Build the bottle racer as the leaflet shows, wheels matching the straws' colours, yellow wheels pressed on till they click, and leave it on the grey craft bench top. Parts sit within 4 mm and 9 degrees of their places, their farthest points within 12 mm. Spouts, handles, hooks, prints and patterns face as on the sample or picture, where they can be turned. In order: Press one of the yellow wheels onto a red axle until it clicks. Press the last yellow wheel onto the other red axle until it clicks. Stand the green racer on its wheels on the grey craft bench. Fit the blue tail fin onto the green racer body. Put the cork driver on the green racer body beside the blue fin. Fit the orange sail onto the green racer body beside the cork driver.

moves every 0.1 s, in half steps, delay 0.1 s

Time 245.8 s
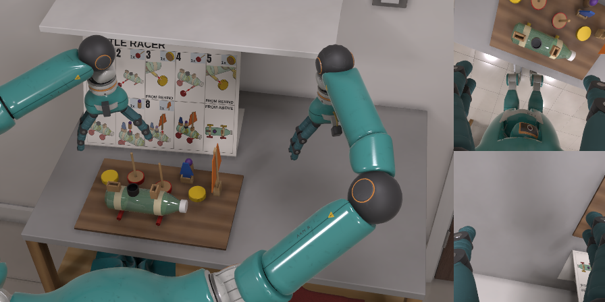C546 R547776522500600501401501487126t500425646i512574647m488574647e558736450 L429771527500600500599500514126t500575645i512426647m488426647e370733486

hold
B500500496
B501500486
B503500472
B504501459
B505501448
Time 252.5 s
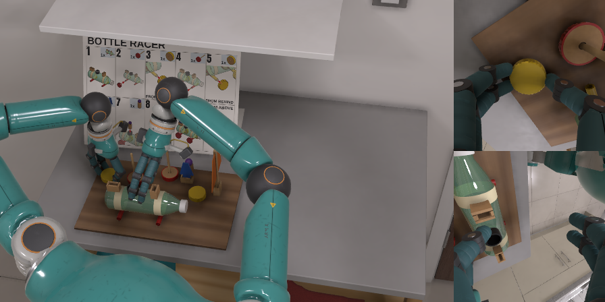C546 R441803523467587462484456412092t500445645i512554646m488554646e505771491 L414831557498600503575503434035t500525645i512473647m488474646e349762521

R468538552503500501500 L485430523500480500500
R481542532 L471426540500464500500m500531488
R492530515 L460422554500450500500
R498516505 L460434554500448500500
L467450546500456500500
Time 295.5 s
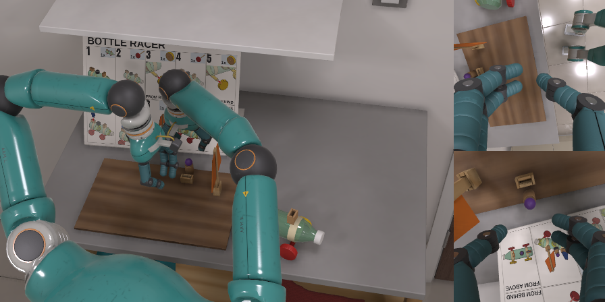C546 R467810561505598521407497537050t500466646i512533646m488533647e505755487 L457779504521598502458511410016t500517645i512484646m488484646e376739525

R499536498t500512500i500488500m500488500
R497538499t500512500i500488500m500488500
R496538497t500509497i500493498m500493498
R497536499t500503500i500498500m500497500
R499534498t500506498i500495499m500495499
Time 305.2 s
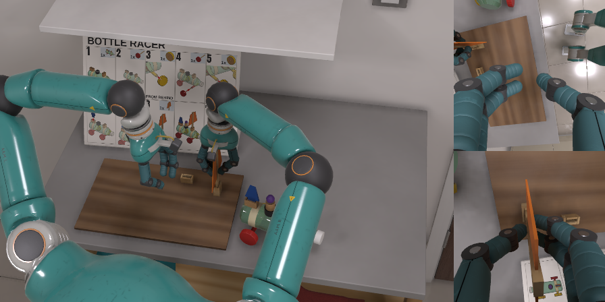C546 R485815544491600503402491519002t500490646i512509647m488508648e532755481 L457779504521598502458511410016t500517645i512484646m488484646e376739525

R500486500t500509496i500495497m500491496
R500472500t500524488i500486492m500481491
R500456500t500529483i500482489m500477488
R505446497500502500500t500527484m500478489
R527434491500504500500i500481490
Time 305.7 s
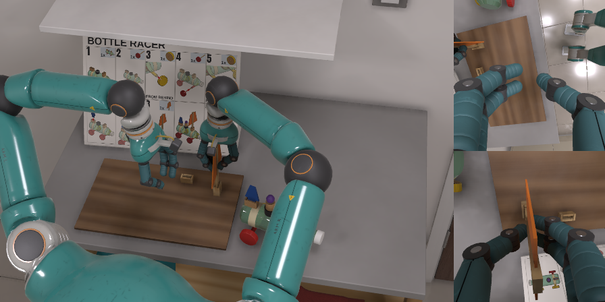C546 R485808544491600503402490519000t500492645i512507646m488507646e531751480 L457779504521598502458511410016t500517645i512484646m488484646e376739525

R551428481500508500500
R579438466500512500500m500477488
R598454455497514499500
R602466441497516499500
R593470428500516500500t500527483i500480489m500476487
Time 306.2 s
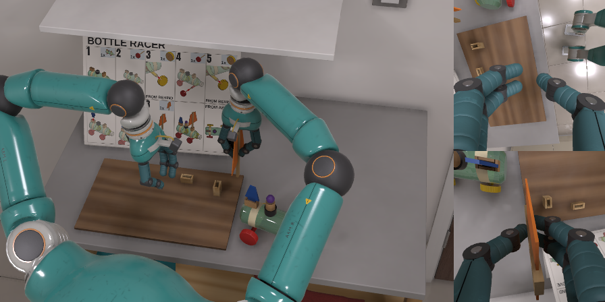C546 R504792535491600503405491529000t500492645i512507646m488507647e547744467 L457779504521598502458511410016t500517645i512484646m488484646e376739525

R583472415500514500500
R574472406498514501500t500530480i500477487m500473485
R561476408498514501500t500533477i500475485m500471483
R552482417498512501500t500534476i500474484m500470482
R537492441497508499500
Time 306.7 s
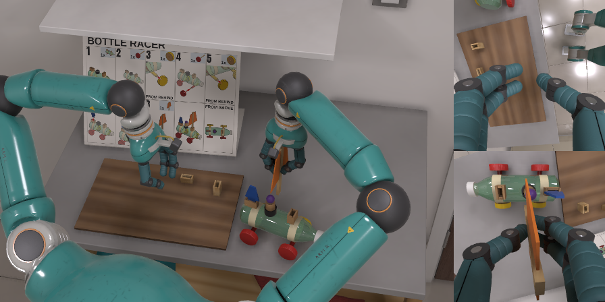C546 R523785514491599505409490541000t500492645i512507646m488506647e563742447 L457779504521598502458511410016t500517645i512484646m488484646e376739525

R522504464
R508516485
R503522496
R500516500e501500497
hold
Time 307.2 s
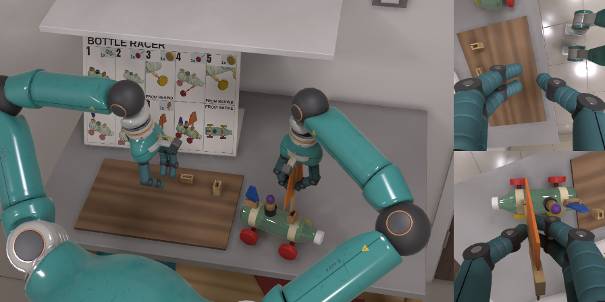C546 R529788505492600504411491544000t500492645i512507646m488506647e569744438 L457779504521598502458511410016t500517645i512484646m488484646e376739525

hold
hold
R499504503504500498500
R500508504505500497500
R499508503504502498500
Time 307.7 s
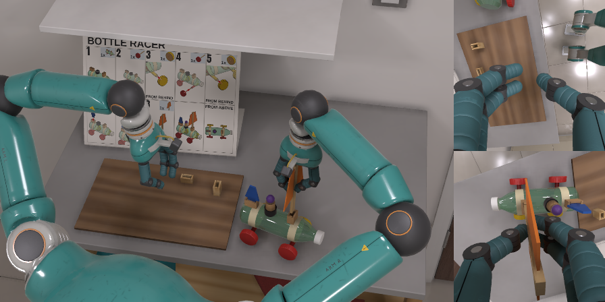C546 R529788505493600506411491544000t500492645i512507646m488506647e569743438 L457779504521598502458511410016t500517645i512484646m488484646e376739525

R500508500502502499500
R500508500502500499500
R500512500
R500516500
R500520500
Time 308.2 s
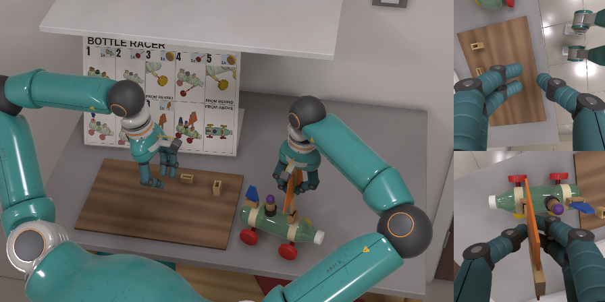C546 R529791505493599508411491544000t500492645i512507646m488506647e570744437 L457779504521598502458511410016t500517645i512484646m488484646e376739525

R500520500
R502524499t500533477i500474485m500469481
R502526499
R500522500
R500516500
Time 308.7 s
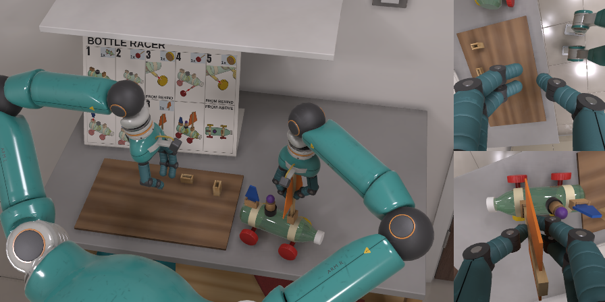C546 R529795505493599508411490544000t500492644i512507646m488506646e570746437 L457779504521598502458511410016t500517645i512484646m488484646e376739525

hold
R502506499
R503502501
hold
R500502500
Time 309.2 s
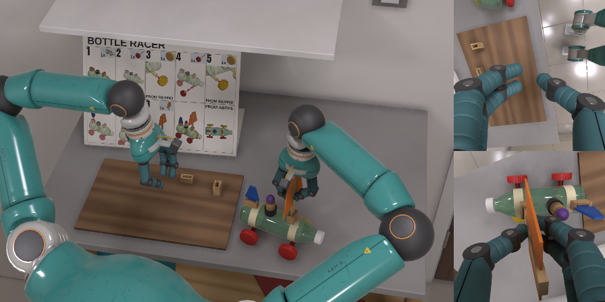C546 R529796505493599508411491544000t500492644i512507646m488506647e570746437 L457779504521598502458511410016t500517645i512484646m488484646e376739525

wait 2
Rt500526484i500480489m500476486
R500500500t500509496i500493497m500491496
Rt500499500i500501500m500501500
Rt500498500i500502500m500502500
Rt500497500i500503500m500503500
R500498500t500497500i500504500m500504500
R500486500t500487500i500513500m500514499
